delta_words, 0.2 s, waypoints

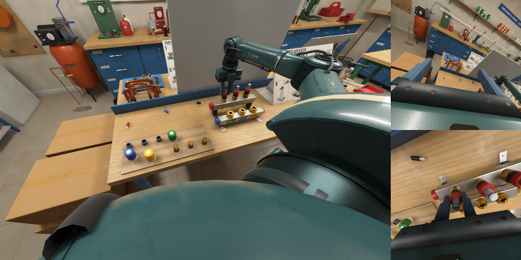R 153 386 585, 0 100 -3, 98 0 20, 27. L -375 9 119, -16 23 96, 94 -25 22, 110. Base. Head -35 50. Camera 518, 0 76 65, 100 0 0

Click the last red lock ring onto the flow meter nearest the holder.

R up 2 tipaway 0 close 27 L right 0 B500500500 E501500
